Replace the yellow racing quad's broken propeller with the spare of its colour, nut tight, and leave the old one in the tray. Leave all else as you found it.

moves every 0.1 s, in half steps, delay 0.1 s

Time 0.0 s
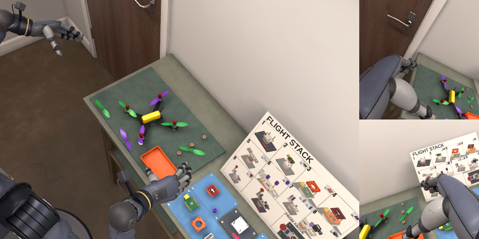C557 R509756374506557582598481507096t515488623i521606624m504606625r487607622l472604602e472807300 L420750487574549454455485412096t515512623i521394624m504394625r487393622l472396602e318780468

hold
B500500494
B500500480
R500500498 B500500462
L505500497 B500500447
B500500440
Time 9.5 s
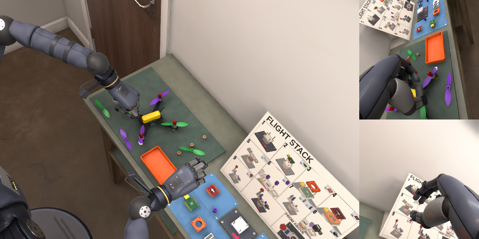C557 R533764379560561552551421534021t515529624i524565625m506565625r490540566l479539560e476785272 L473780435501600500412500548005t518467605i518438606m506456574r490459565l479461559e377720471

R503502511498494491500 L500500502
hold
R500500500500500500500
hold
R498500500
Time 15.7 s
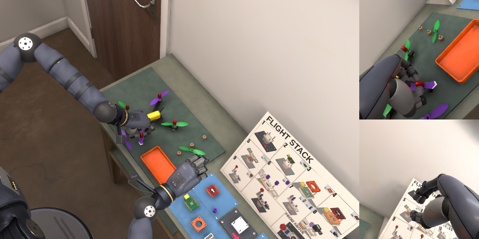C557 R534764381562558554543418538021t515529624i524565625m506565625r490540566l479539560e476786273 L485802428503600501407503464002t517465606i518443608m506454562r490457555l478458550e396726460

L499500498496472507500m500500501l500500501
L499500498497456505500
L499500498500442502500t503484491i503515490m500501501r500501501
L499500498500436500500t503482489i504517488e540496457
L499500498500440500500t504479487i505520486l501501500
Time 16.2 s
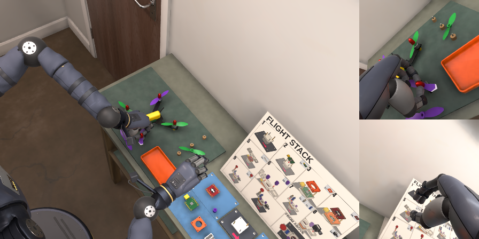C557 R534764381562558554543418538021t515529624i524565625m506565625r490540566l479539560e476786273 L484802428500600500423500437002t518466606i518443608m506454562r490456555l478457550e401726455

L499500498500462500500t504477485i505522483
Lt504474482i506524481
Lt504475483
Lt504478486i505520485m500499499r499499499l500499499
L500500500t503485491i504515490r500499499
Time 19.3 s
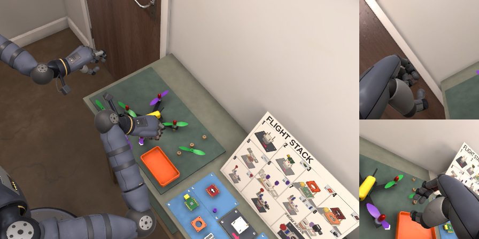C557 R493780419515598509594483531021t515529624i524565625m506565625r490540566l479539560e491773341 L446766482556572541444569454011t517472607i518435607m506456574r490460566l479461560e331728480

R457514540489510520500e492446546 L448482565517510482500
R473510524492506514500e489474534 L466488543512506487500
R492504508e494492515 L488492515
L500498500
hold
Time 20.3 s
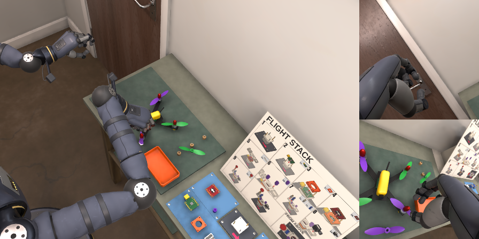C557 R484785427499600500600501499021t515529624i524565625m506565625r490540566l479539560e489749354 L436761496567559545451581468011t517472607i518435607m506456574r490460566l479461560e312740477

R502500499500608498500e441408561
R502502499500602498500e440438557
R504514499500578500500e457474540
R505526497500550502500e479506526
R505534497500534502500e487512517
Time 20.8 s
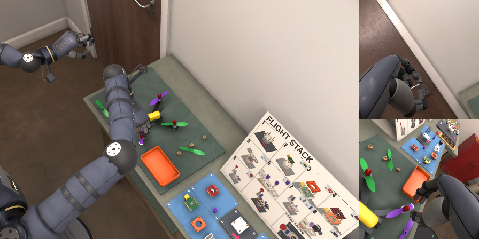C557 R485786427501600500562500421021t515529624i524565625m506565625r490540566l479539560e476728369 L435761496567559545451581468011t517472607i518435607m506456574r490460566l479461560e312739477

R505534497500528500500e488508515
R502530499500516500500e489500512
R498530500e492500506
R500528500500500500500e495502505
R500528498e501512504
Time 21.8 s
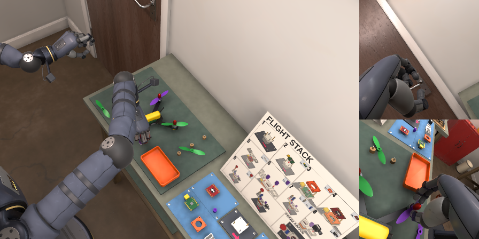C557 R486798427500600500544500410021t515529624i524565625m506565625r490540566l479539560e473731373 L436761496567559545451581468011t517472607i518435607m506456574r490460566l479461560e312739477

R496498501t500505500i500495500
Rt500505500i500495500m500494500
Rt500505500i500495500m500494500
R500500500t500504500i500495500m500494500
Rt500505500i500495500m500494500
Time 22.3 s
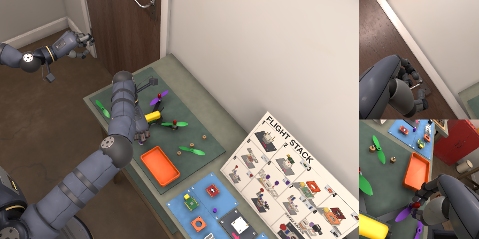C557 R485798427500600500544500410009t515534624i524559625m506558626r490540566l479539560e473731373 L436761496567559545451581468011t517472607i518435607m506456574r490460566l479461560e312739477

Rt500502499i500499499m500498499
R500500502500496500500t500506498i499498499m500497498r500501499l500500499
R500502502500468500500t501511496i499496498m499495497r500500497l501500497
R500500500500438500500t501512496i499494498m499494497
R500500500502414500500r500500497
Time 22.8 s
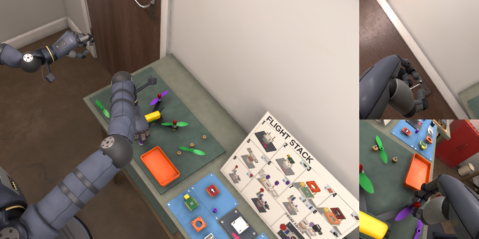C557 R485798427500600500552500415006t515536624i524557626m506556626r490540565l479539558e474730372 L436762496567559545451581468011t517472607i518435607m506456574r490460566l479461560e312739477

R500500500500402500500m500494497r500500497l501500497e529460450
R500498500500398500500r500500497
R500498500500398500500r500500497e536466433
R500498498500396500500r500500497l500500498
R500500498500396500500e542486418
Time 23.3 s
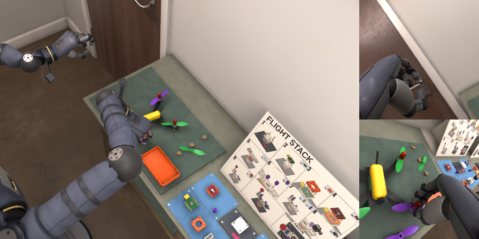C557 R485798427500600500599500486005t516537624i524557625m506556625r490540560l480539554e482721358 L436761496567559545451581468011t517472607i518435607m506456574r490460566l479461560e312739477

R500500498500398500500
R499498498500398502500r500501498l500501499e537500414
R499500498500396502500
R500500498502400500500
R500500498502414500500t500510497r499501499l500501499e516506446
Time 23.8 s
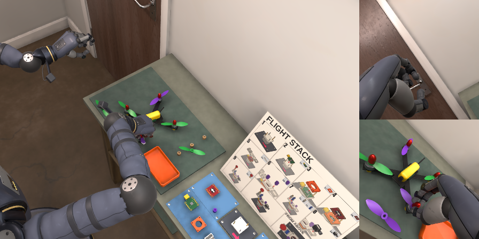C557 R485798427500600499568501574004t516537624i524557625m506556625r491540557l479540552e491720337 L436761496567559545451581468011t517472607i518435607m506456574r490460566l479461560e312739477

R502500499500428502500
R502498500500434502500
R502498500501436502500i498494498r500502499l500501499
R502500499502438500500e521570481
R502500499500438500500e521588491
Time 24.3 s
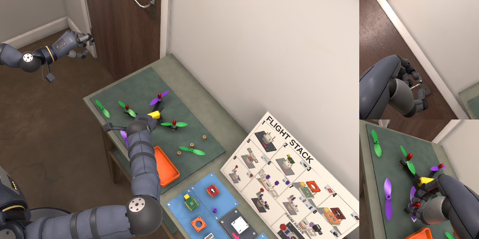C557 R485798426500600500504500600005t516537624i524557625m506556625r490541556l478541551e495725327 L435762496567559545451581468011t517472607i518435607m506456574r490460566l479461560e312739477

R502500499500432500500t499509497i499495498m500496498
R502500500500424500500t499507497
R500500500500418500500t499508497
R500500500500408500500t500510497m500495498
R500500500500400500500t500511497e480528584
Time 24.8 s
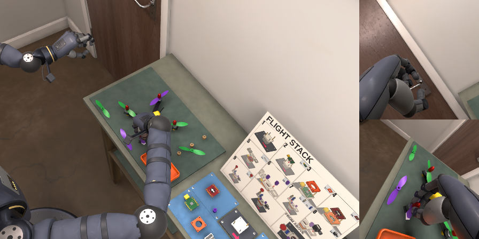C557 R485798426500600500449500586005t515536624i524557625m506556625r490543556l478542551e498744330 L436761496567559545451581468011t517472607i518435607m506456574r490460566l479461560e312739477

R500500500500396500500
R500500500500396500500i498494498
R500500502500406498500e451496601 Le498500500
R500500500499420498500
R500498500499452498500
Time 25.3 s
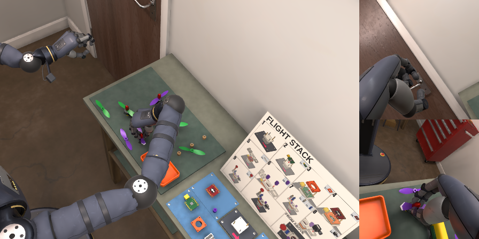C557 R485798427499600501400499504005t515537624i523557625m507556625r490543556l478542551e489749354 L436762496567559545451581468011t517472607i518435607m506456574r490460566l479461560e312739477

hold
Rt500509497i499495498
Rt499507498i500496499m500496498
hold
hold
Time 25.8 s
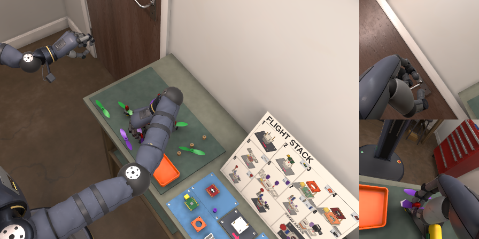C557 R485798427499600500401499483005t515536624i524557625m507556626r490543556l478542551e485748361 L436761496567559545451581468011t517472607i518435607m506456574r490460566l479461560e312739477

Rt500504499i499498499m500498499
R500498498500504500500t500501500i499500500m499500500
R500498500500532500500t500499500i499502500m500501500
R500498500500562500500t500497500i500503500m500503500e540500434
R500500498500586500500t500496500i500504500m500504500
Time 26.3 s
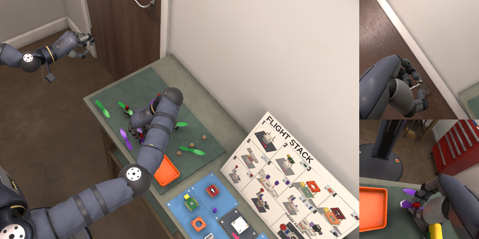C557 R485798427500600500400500493007t515535625i524558626m506557626r490543556l478542551e487748358 L435762496567559545451581468011t517472607i518435607m506456574r490460566l479461560e312739477

R501500496500598500500t500496500i500504500m500504500e547494397
R499500498502604500500t500498500i500502500m500504500r500500501l500500501 Le500506500
R498498500502604500500r500500503l500499504e528476406
R498500500502596500500r500499503l501497504
R498498500502588500500r500498507l500499504e506440444
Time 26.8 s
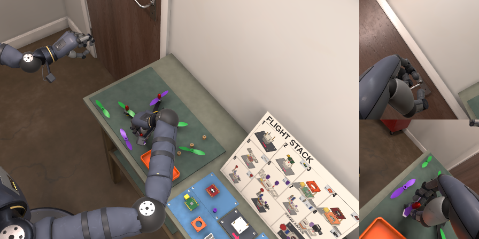C557 R485798426500600499431501572016t515531625i524562626m507562626r490543557l478541552e497746333 L436762496567559545451581468011t517472607i518435607m506456574r490460566l479461560e312740477

R498500500502580500500r500499504
R500498500502572500500r500500504l500500502
R498500500500566500500r500500502
R498500500500566500500r500500502l501500502
R498500500500566500500r500500502e493480511
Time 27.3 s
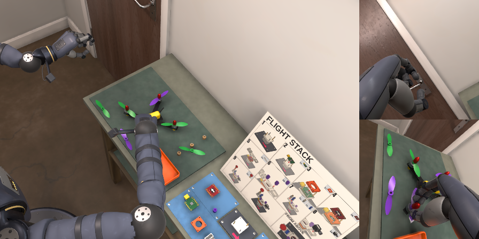C557 R485798426500600500495500600017t515531625i524562626m507563626r490541564l478540557e496730325 L436761496567559545451581468011t517472607i518435607m506456574r490460566l479461560e312740477

R500500502500568500500r500500502l500500502e500512515
R501500502500576500500r500499501
R500498502500590500500r500499501
R498498501500600500500
R499500504500604500500l501500501e472488584
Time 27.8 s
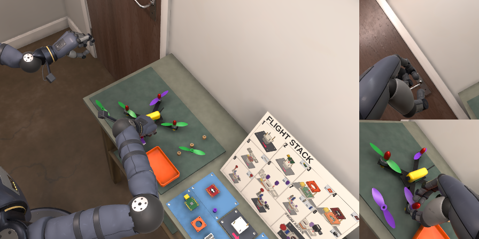C557 R485798426500600500560501580017t515531625i524562626m507563626r490540566l478540559e495728332 L436761496567559545451581468011t517472607i518435607m506456574r490460566l479461560e312740477

R501500502498604500500
R502500500498604500500
R500502500498606500500e457508588
R498502500498606500500
R498500500498606500500
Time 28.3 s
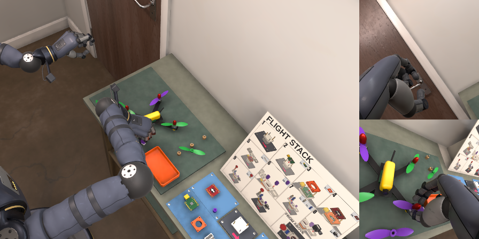C557 R485798427500600501600500497017t515531625i524562626m507563626r490540566l479540560e487728354 L436762496567559545451581468011t517472607i518435607m506456574r490460566l479461560e312740477

R498500500498604501500e458526568
R500502500498600501500e452506560
R500502500500590502500e458506549
R500498500500570500500e468506535
R498500500500536500500
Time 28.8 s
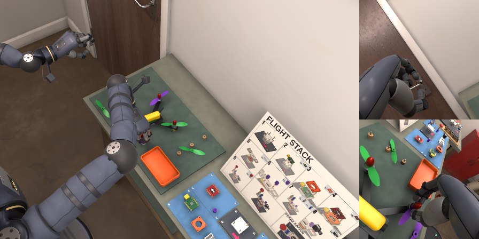C557 R485798427500600500557500418017t515531625i524562626m507563626r490540566l479540560e476732371 L436762496567559545451581468011t517472607i518435607m506456574r490460566l479461560e312740477

R500498500
hold
hold
R499500498t500506500i500494500m500494500
hold
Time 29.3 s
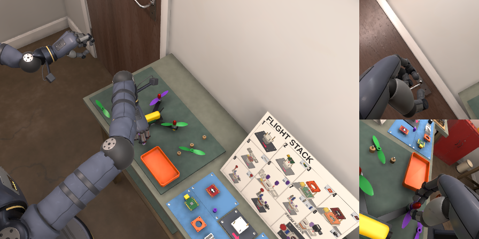C557 R485798427500600500544500410017t515531625i524562626m507563626r490540566l479540560e474733373 L436761496567559545451581468011t517472607i518435607m506456574r490460566l479461560e312740477

Rt500506500i500494500m500494500
R500500498t500501499i500495499m500498499
Rt500505498i499497499m500497498r500500499
Rt501510496i499496498m499495497r500500497l500500498
Rt501514495i499496498m499494497
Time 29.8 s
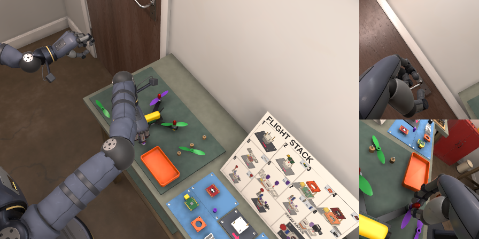C557 R485798426500600500544500410008t515534625i524556626m507558626r490540566l479540560e474732372 L436761496567559545451581468011t517472607i518435607m506456574r490460566l479461560e312740477

R500500500500494500500t501513496i499495498r500500497l501500497
R500498498500468500500m500495498r500500497
R500498498500438500500r500500497l501500498
R499498498500414500500r500500497l500500498e522460464
R500498498500402500500
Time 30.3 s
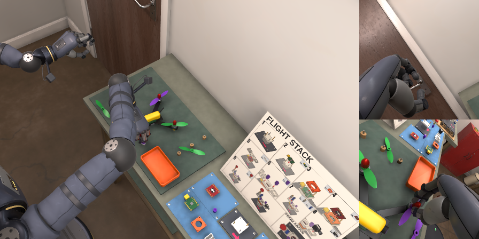C557 R485798427500600500564500423005t515537624i524556625m506557625r490540562l479540556e476730370 L436762496567559545451581468011t517472607i518435607m506456574r490460566l479461560e312740477

R500498498500398500500r500500497l500500498
R500498500500398500500e536470433
R498498500500398500500t499510497r500501498l500501498
R498498500500396500500e539484419
R500498500502396500500
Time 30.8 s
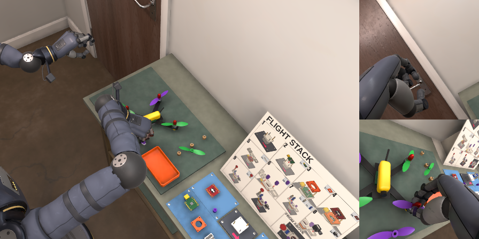C557 R485798426500600499600500506004t516537624i524557625m506557625r491540558l479540553e485721354 L436761496567559545451581468011t517472607i518435607m506456574r490460566l479461560e312740477

R500500498502398500500r499501499l500501498e537502412
R500500498500398500500
R500498498500400500500
R500500498500412502500t498510497r500501499e516508446
R502500499501426502500
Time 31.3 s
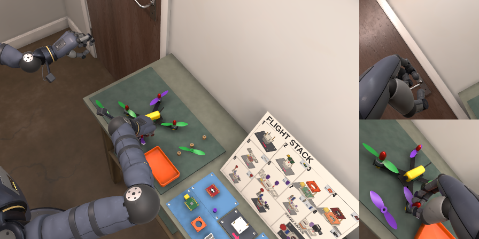C557 R485798426501600499553500585004t516537624i524557625m506557625r490541557l478541551e493723332 L436761496567559545451581468011t517472607i518435607m506456574r490460566l479461560e312740477

R502498500501432502500
R502498500500436502500
R502500500500436500500e518566486
R502500500502436500500e518586492
R502500499500432500500
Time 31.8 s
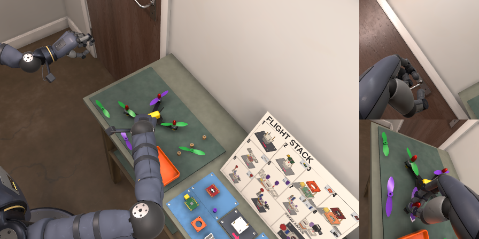C557 R485798426500600500491501600004t516537624i524557625m506557625r490542556l478541551e497731325 L436761496567559545451581468011t517472607i518435607m506456574r490460566l479461560e312740477

R502500500500424500500
R500500502500416500500
R500500502500406500500
R500500500500400500500e477522589
R500500500500396500500
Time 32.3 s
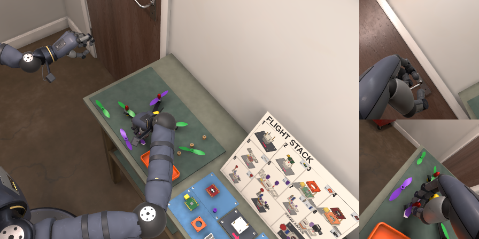C557 R485798426500600500427500569004t516537624i524557625m506557625r490542556l478541551e497747334 L436761496567559545451581468011t517472607i518435607m506456574r490460566l479461560e312740477

R500500502500398498500
R498500501498406500500
R500498500499424498500
R500498500499456498500
R500498500499484498500t497510496i498494498m500496498r500501499
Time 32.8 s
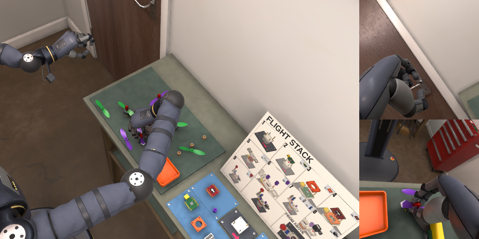C557 R485798426499600501401499490004t516537624i524557625m506557625r490542556l478541551e487749359 L436762496567559545451581468011t517472607i518435607m506456574r490460566l479461560e312739477

hold
hold
hold
hold
hold
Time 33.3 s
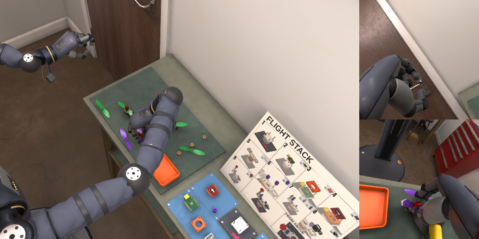C557 R485798426500600500402500483005t514537624i523557625m506557625r490543556l478541551e485749361 L436761496567559545451581468011t517472607i518435607m506456574r490460566l479461560e312739477

hold
R500498500t500507498i499496499m500497499
R500496500500506500500t500502500i500499500m500499500
R500496500500532500500t500499500i500501500m500501500e523494467
R500498498500562500500t500498500i500502500m500502500
R501498496500586500500t500497499i500503499m500503499e551498408
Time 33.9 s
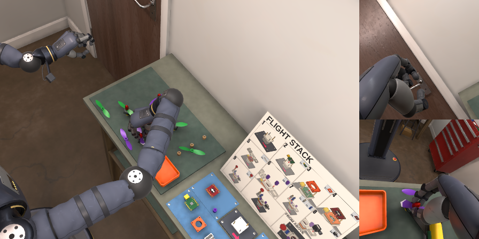C557 R485798427500600500400500499008t514536624i524558626m506559626r490543556l478541551e487749358 L435762496567559545451581468011t517472607i518435607m506456574r490460566l479461560e312740477

R500500498500598500500t500496499i499503499m500503499
R500500498502604500500t500497500m500503500e539488396
R499500498502604500500i500502500m500502500
R499500498502596500500e518466422
R498500500502588500500e507444442
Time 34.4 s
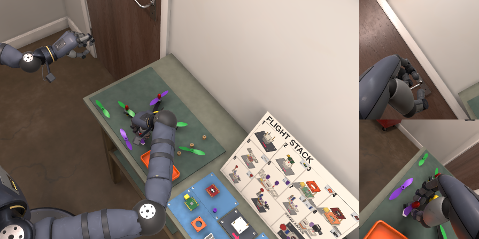C557 R485797426501600499437501578016t514532624i523562625m506563625r490543556l478541551e497746333 L436761496567559545451581468011t517472607i518435607m506456574r490460566l479461560e312739477

R498500500502582500500t501500500r500498504l500500503
R498500500502574500500t501499500r500499503l500499503
R498500500502568500500r500498507l501498506e488438497
R498500500500568500500r500499504l500499503e488450505
R498498500500568500500e493478513
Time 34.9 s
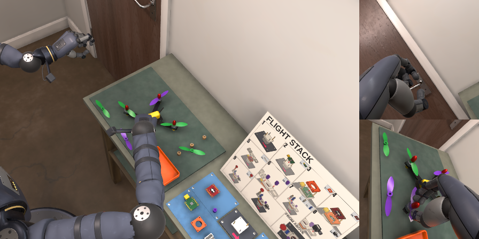C557 R485798426501600500502500600017t514531624i524563625m506563625r490541561l479540555e496731325 L436761496567559545451581468011t517472607i518435607m506456574r490460566l479461560e312740477

R500500502500570500500r500500502l500500502
R500500500500578500500r500500502
R500500502500590500500r500500502
R500498502500600500500r500500502l500500502e477484573
R500500502500604500500r500500502
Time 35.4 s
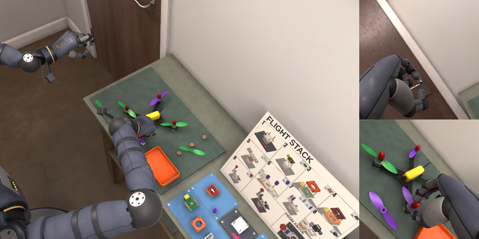C557 R485798426500600500568500573017t515531624i524563625m506563625r490540564l478540558e494726332 L436761496567559545451581468011t517472607i518435607m506456574r490460566l479461560e312740477

R500500502500606500500e463490589
R500502502498606500500l501499501
R500500500498604500500
R498500500498604501500e459520578
R498502500498606501500
